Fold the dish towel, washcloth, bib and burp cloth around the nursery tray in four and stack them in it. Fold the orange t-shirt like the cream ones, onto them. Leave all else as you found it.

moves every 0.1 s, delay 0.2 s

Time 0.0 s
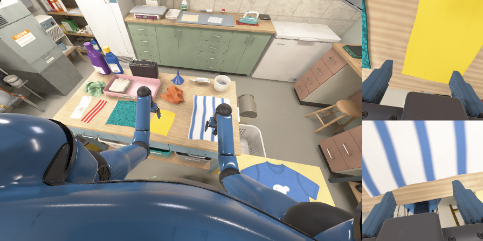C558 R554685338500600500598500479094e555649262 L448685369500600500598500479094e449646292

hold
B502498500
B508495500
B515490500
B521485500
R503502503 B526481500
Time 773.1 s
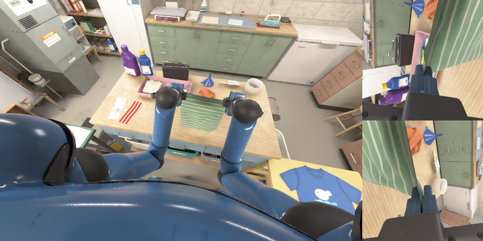C558 R558616347512564576514423562006e553648264 L500616361521563575486578439002e467648282

hold
hold
hold
hold
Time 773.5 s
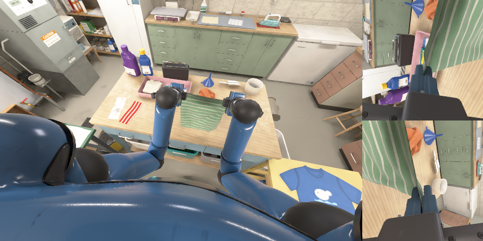C558 R558616347512564576514423562006e553648264 L500616361521563575486578439002e467648282

hold
R501503503 L500503503499500500500
R502506506499500500500 L501506507
R502508508498500501500 L502508509498500501500
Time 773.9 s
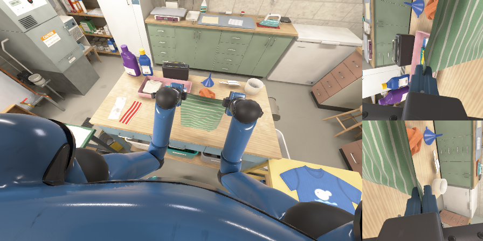C558 R558616348512564576514423562006e553649264 L500617361521563574486577438002e467648282

R503509510498500501500 L502509509498500501500
R503510511498500500500 L502510511498500500500
R503510511498500500500 L502510512498500500500
R503510512497500501500 L502510512497500501500
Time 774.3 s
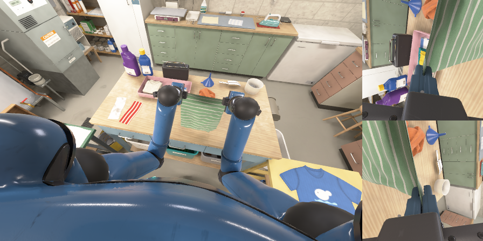C558 R559621352512566574515425565006e554648265 L501621366521566572485575436002e467648283

R503510514497500501500 L502510513497500501500
R504510515498500500500 L503510515498500501500
R504511515497500500500 L504511516497500501500
R504511516497500501500 L504511517497500501500
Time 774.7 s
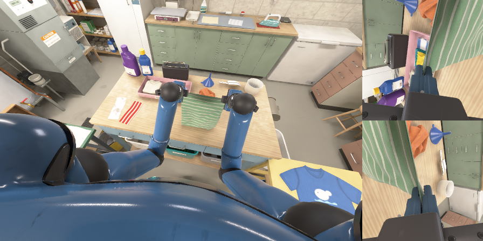C558 R561625358511569571515428568006e555647267 L502626372520569570484573433002e467647286

R504511517497500501500 L503510518497500500500
R504511518497500501500 L503511517497500500500
R504511518497500501500 L504511517497500501500
R504512517497500501500 L504512518497500501500
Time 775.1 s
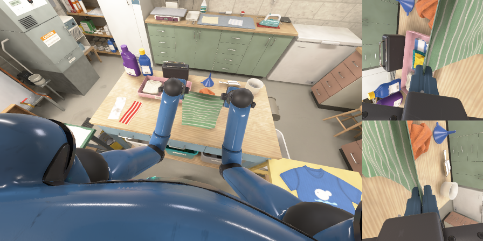C558 R563631366510573567516432571006e556645271 L504631380520572566484569429002e468645290

R505513517497500500500 L503513518497500501500
R505513517497500500500 L503513517497500501500
R504514517498500501500 L504514517497500501500
R504515516498500501500 L504515517498500500500
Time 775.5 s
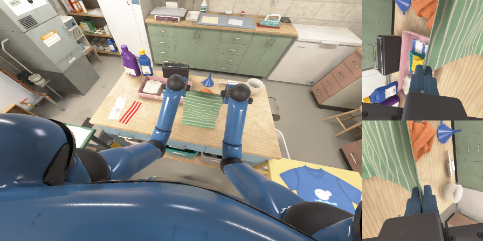C558 R565637374510576564517436575006e557643275 L506637388519576562483565426002e469642295

R504515516497500501500 L503516516497499500500
R504516515497500501500 L503515516497499501500
R504515515497500500500 L503515516498500501500
R504516515497500500500 L503516515498500501500
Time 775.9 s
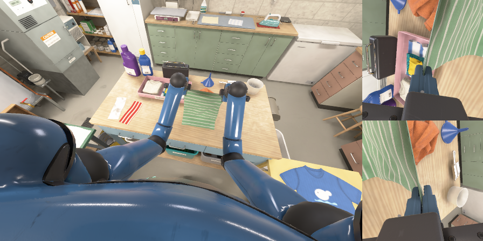C558 R566645382508580560518440578006e558641279 L508645397517579559483561423002e470640299

R503516514498500501500 L502516514497500501500
R503515513498500501500 L502516513
R504515513498500500500 L503515513498500500500
R504514513499500500500 L503515513498500500500
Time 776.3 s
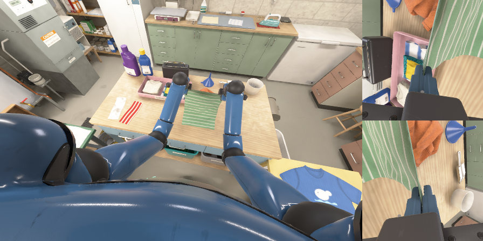C558 R568652389508582557518443580006e559638283 L509652403517581556482558421002e471637302

R503515512499500500500 L502514512
R503514511498500500500 L502514511499500501500
R503513510 L502514510498500501500
R502514509499500501500 L502513510
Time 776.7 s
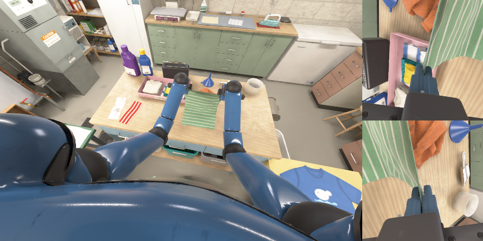C558 R569658394508583555518445582006e559635287 L510658408516583554482556419002e472635306

R502513509499500501500 L501513509499500500500
R503511507 L501512508498500500500
R502510506499500500500 L501510508
R502509506499500500500 L501509506499500501500
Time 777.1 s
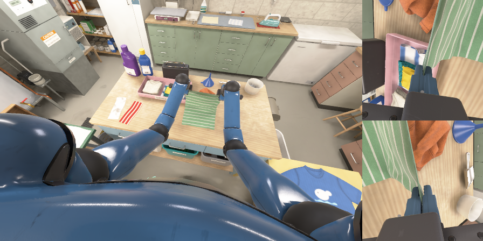C558 R570665398507584553519447583006e560633289 L511665413516584551481554418002e473632309

R502508505499500500500 L501508505
R501505503 L500505503
hold
hold
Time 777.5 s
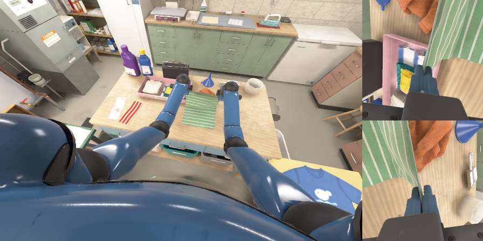C558 R570668400507585552519448583006e560631291 L512668415516585551481553417002e473630311

hold
hold
hold
hold
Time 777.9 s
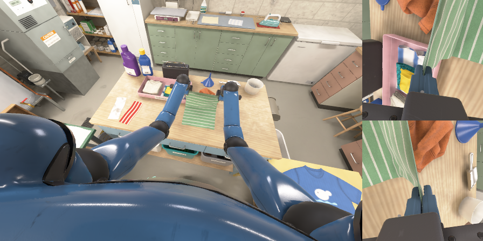C558 R570668400507585552519448583006e560631291 L512668415516585551481553417002e473630311

hold
hold
hold
hold
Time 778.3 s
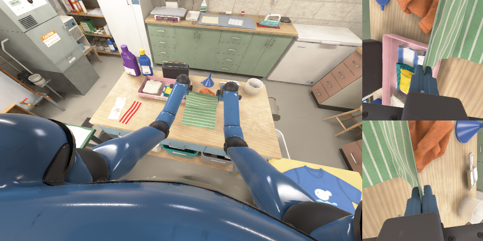C558 R570668400507585552519448583006e560631291 L512668415516585551481553417002e473630311

hold
hold
hold
hold
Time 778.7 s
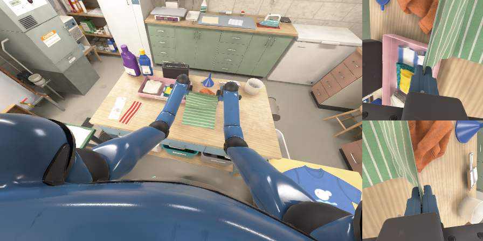C558 R570668400507585552519448583006e560631291 L512668415516585551481553417002e473630311

hold
hold
hold
hold
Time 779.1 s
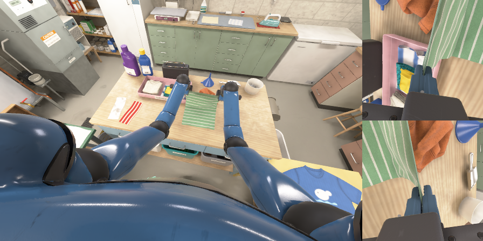C558 R570668400507585552519448583006e560631291 L512668415516585551481553417002e473630311

hold
hold
hold
hold
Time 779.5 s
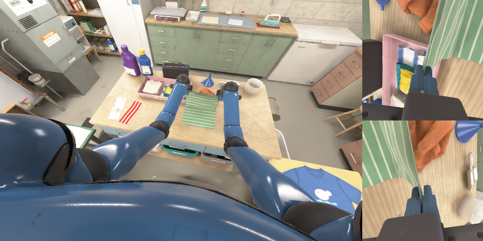C558 R570668400507585552519448583006e560631291 L512668415516585551481553417002e473630311

hold
hold
hold
hold
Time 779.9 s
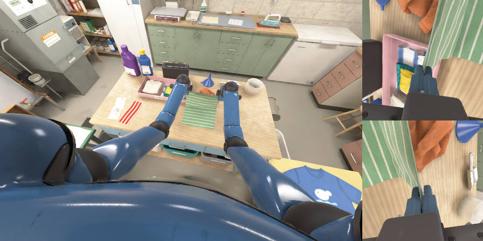C558 R570668400507585552519448583006e560631291 L512668415516585551481553417002e473630311

hold
hold
hold
hold
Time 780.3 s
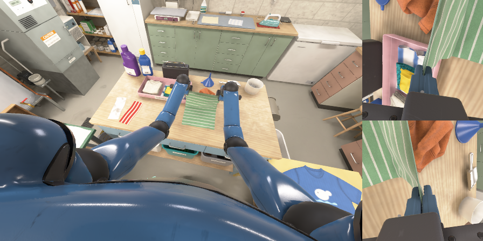C558 R570668400507585552519448583006e560631291 L512668415516585551481553417002e473630311

hold
hold
hold
hold
hold
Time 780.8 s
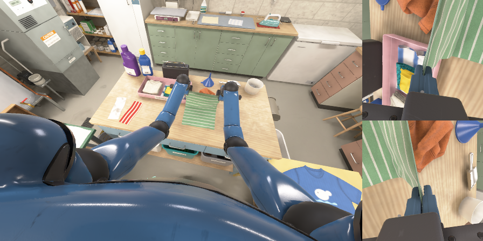C558 R570668400507585552519448583006e560631291 L512668415516585551481553417002e473630311

hold
hold
R500503499 L499503498
R500507497 L499507496
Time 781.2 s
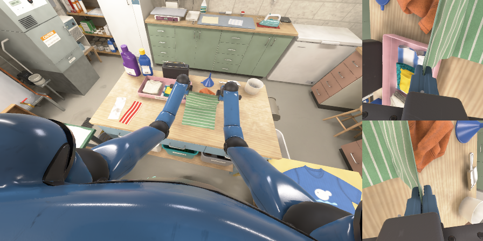C558 R570668400507585552518448583006e560631291 L512668415516585551481553417002e473630311

R501509496 L500509495
R501510496 L500510495
R500512495 L499511494
R500512495 L498511493
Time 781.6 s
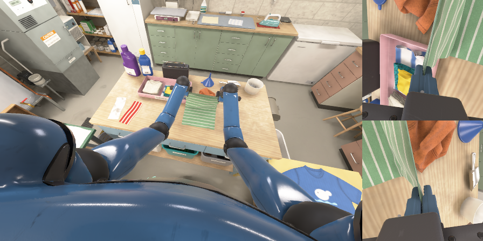C558 R571672399507585552519448583006e560633290 L512672413516585551481553417002e473632309

R500511494 L498511492
R499512493501500500500 L498512491501500500500
R499512491502500500500 L498513490502500500500
R499511490502500499500 L498512489502500499500
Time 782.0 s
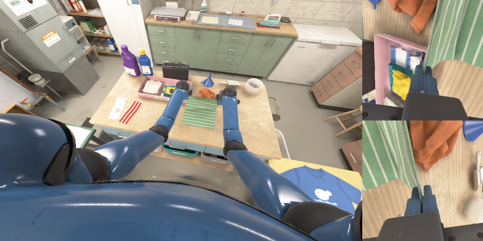C558 R570677397507585553519447583006e560635286 L511677409516584551481554418002e471635305

R499511489502500499500 L498512488502500499500
R498513487502500500500 L498513487502500500500
R498513487502500500500 L497513487502500500500
R498513487502500499500 L497513487502500500500
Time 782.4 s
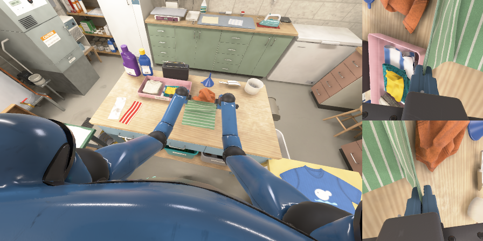C558 R570683392507583555518445581006e559640280 L510683404517583554481556419002e470640299

R498513487502500499500 L497514486502500500500
R498513487502500500500 L497514487502500499500
R499514487503500500500 L497514487502500499500
R499514488503500499500 L498513487503500500500
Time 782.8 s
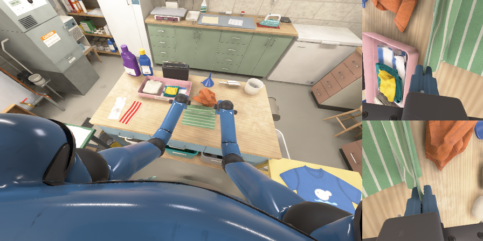C558 R569688387508581558518442580006e558645272 L509688399517581556482559421002e467644292

R499514488503500499500 L498514487503499500500
R498514488503500499500 L497514488503500499500
R498514487502500499500 L497514488503500499500
R498512488503500500500 L497514487503500500500
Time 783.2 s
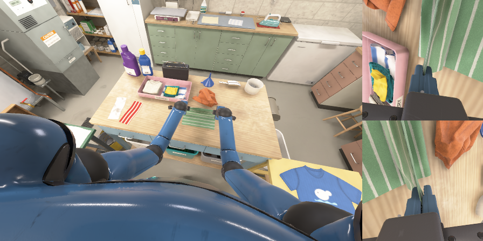C558 R568695382509579561517438577006e558648265 L508695394518578560483562424002e465648285

R498513488503500500500 L497513487503500500500
R499512488502500499500 L497512487503500499500
R498511489502500499500 L497512488503500499500
R498511488503500499500 L497512488
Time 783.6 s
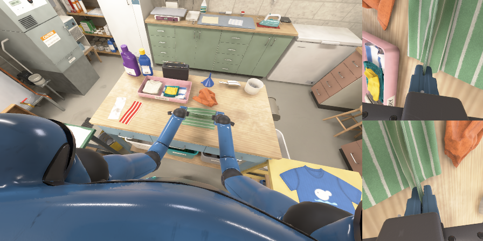C558 R567701376510576565516435574006e557651258 L507701387519575563483566427002e462651278

R498510489503500500500 L497510488502500500500
R498509489503500500500 L497509489503500500500
R498509489502500499500 L497510489503500499500
R498508490502500499500 L497509490503500499500
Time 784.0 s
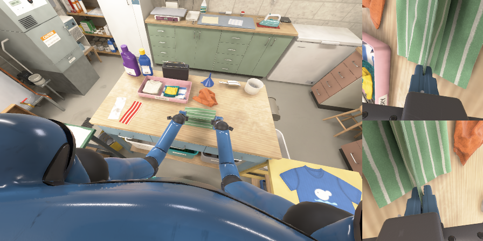C558 R566705371510573567516432572006e556652252 L506706383519573566483568429002e460652272

R498507491502500500500 L497508490
R499506491502500500500 L498506491502500500500
R499506492502500500500 L498506492
R499505494 L498505493502500500500
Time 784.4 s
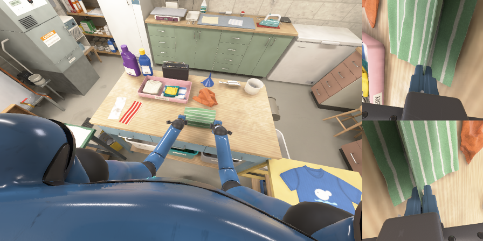C558 R565709367511571570516430569006e556654247 L505709378520570568484571431002e458654267

R499502497501500499500 L498503496
R500501498
R500500499500500500500
hold
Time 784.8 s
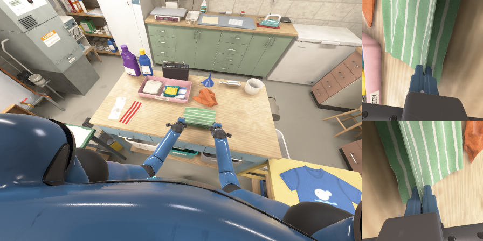C558 R565711365511570571515428568006e556654245 L505711376520569570484572433002e457654265

hold
hold
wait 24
R501495503499500500500 L500494503499499500500
R502490505 L501489506
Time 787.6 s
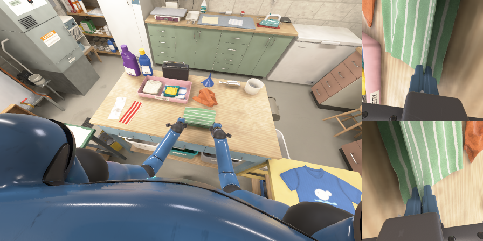C558 R565711365511570571515428568006e556654244 L505711376520569570484572433002e457654265

R502486507498500501500 L501486508498500501500
R502484508498500501500 L501485509497500501500
R503483509497500501500 L502483510
R503483510497500500500 L502482511498500500500
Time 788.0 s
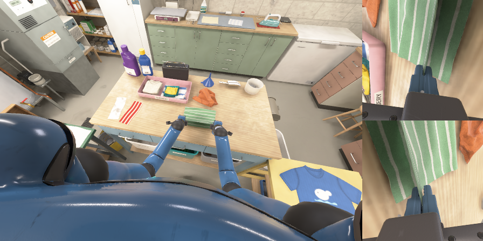C558 R565705367510571569516430570006e556653247 L505706378519571567484570431002e458653268

R503481512497500500500 L502482513497500501500
R503480513497500501500 L502481515497500501500
R503480513497500501500 L503480515497500501500
R503480515497500501500 L503479516497500501500
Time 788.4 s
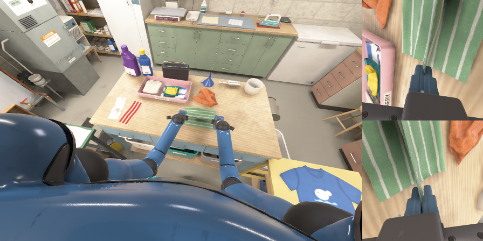C558 R566698372510575566516433573006e557652254 L506698384519574565483567428002e460652274

R503479516497500501500 L503479517497500501500
R503479517497500501500 L503480518496500501500
R504480518497500500500 L503480519496499501500
R504481519497500500500 L503480520497499501500
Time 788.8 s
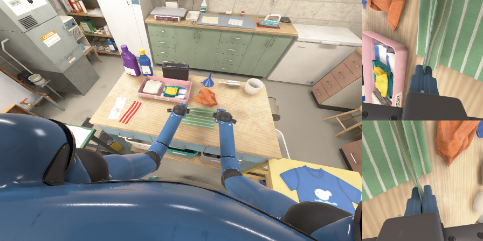C558 R568689379509577563517437576006e557649263 L508689391518577561482563425002e464649283

R504482519497500501500 L503483520497500501500
R504484519497500501500 L504484521497500500500
R504487520497500501500 L504486521498500500500
R504489520 L503488521499500501500
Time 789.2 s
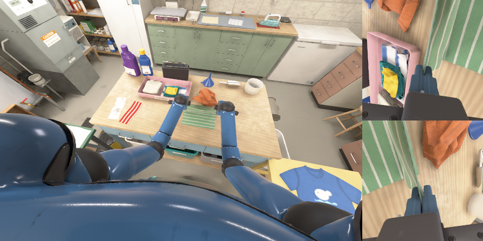C558 R569681388508580559517441579006e559644274 L510681400517580557482560422002e468643294

R504490520499500500500 L503491521499500501500
R504491520 L504491521499500500500
R504493520499500500500 L504492520
R504494519 L503493520
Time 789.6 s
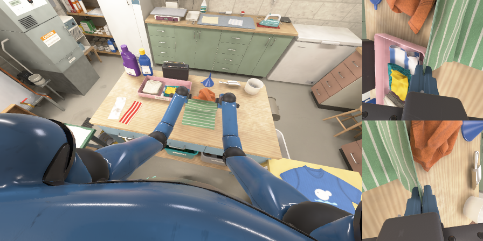C558 R571677397508582557518442580006e560637284 L511677410517581556482558421002e471636303

R503494518 L503495519
R503495517 L503496517499500500500
R503497515 L503497515
R502498513500500500500 L502497513
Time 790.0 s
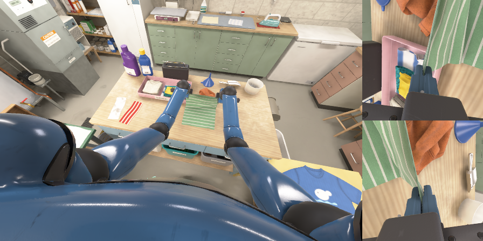C558 R572675405508582556518443580006e561630293 L513675418517582555482557420002e474629312

R501498507 L500498507
hold
hold
L500499499
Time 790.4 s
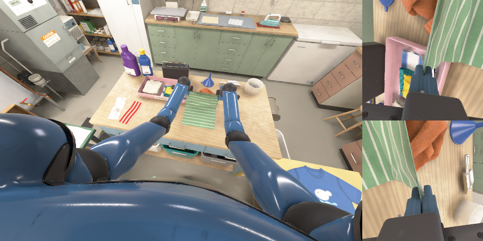C558 R573674409508582556518443580006e561626296 L514674422517582555482557420002e474625315

hold
hold
hold
hold
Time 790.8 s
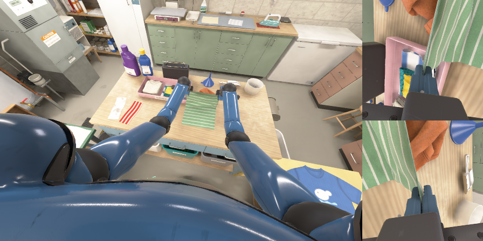C558 R573674409508582556518443580006e561626296 L514674422517582555482557420002e475625315

hold
hold
hold
hold
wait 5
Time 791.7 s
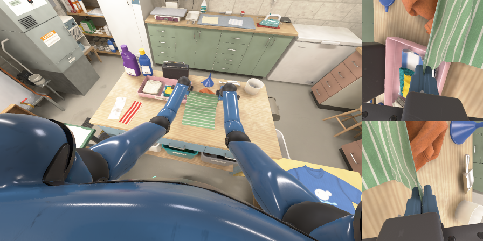C558 R573674409508582556518443580006e561626296 L514674422517582555482557420002e475625315

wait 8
R499501496499500500500 L499501496
R499502492 L498502492
R498502489 L497503489499500501500
R497502488 L497502487
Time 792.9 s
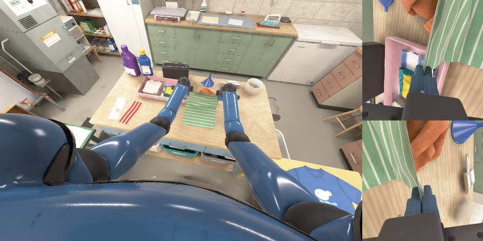C558 R573675407508583556518444581006e561628295 L513675420517582555482557420002e474627313

R497504487499500501500 L497503486
R497504487 L497504487499500500500
R497505486 L497506486
R497506486 L496506485
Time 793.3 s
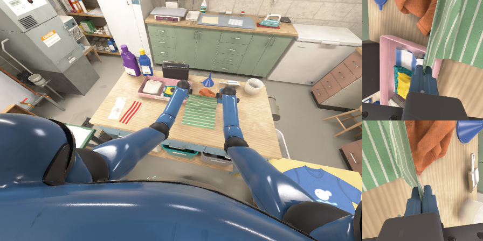C558 R571676402507583555518445581006e561632290 L512676415517583554481556419002e473632309

R497506486 L496507485
R497507485501500499500 L497507485501500500500
R498509484502500499500 L497508484502500500500
R498509484 L497508483502500500500
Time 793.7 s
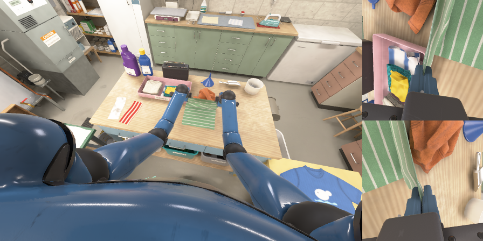C558 R570680395508583556518444581006e559638283 L510680407517582554482557420002e471637302

R498509484502500500500 L497509483502500499500
R498510484502500500500 L497510484502500499500
R498511485502500499500 L497511484502500500500
R498511486502500499500 L497512485502500500500
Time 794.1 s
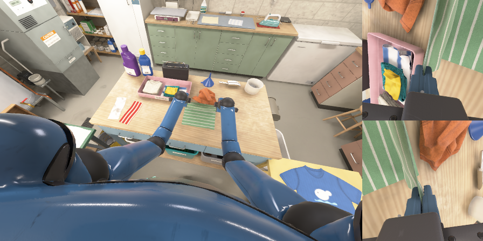C558 R569684388508581558518442579006e559643275 L509684401518581557482559421002e468643294

R498512485503500500500 L497513485502500500500
R498513485503500500500 L497513485503500499500
R498513486503500499500 L497513486503500499500
R498513487502500499500 L497513486503500500500
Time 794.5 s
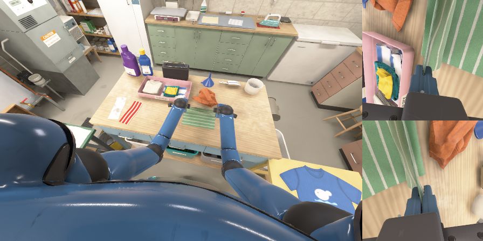C558 R568690381508578561517438577006e558648266 L508690393518578560483563424002e465647286

R499514487502500499500 L497514486502500500500
R499514488503500499500 L497515487502500499500
R498514488503500500500 L497514488503500499500
R498513488502500500500 L497514488503500500500
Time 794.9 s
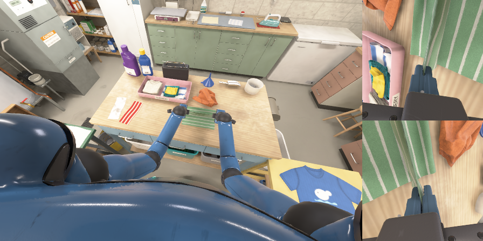C558 R567695376510576564516435575006e557650259 L507696388519576562483565426002e462650279

R498513488502500499500 L497513489502500500500
R498513489503500499500 L497513489502499500500
R498512490 L498513489503499499500
R499512490502500500500 L498513490503500499500
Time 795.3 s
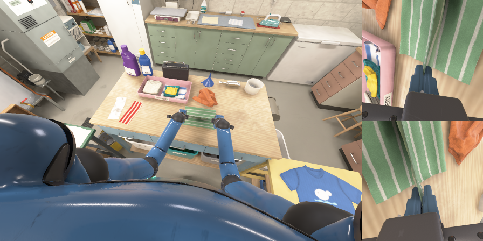C558 R566701371510574567516432572006e556652252 L506702383519574565484568428002e460652273

R499512491502500500500 L497511491
R499512491502500499500 L497510492502500500500
R499510493502500499500 L498510492502500500500
R499509493502500500500 L498510492502500500500
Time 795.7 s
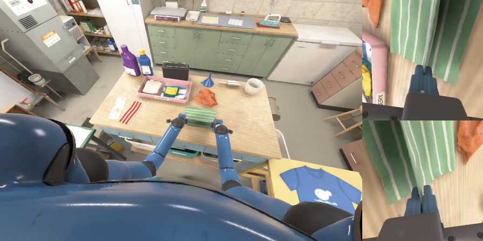C558 R565707367511572569515430570006e556653248 L505707379520571568484570431002e458653268

R499507494 L498508494
R499506495501500500500 L498507495501500499500
R500504497 L499505497
hold
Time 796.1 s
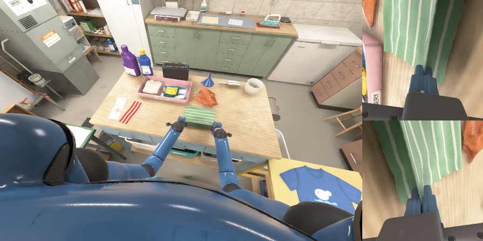C558 R565710365511570571515429568006e556654245 L505711376520569569484572432002e457654266

R500500500
R500500500
hold
hold
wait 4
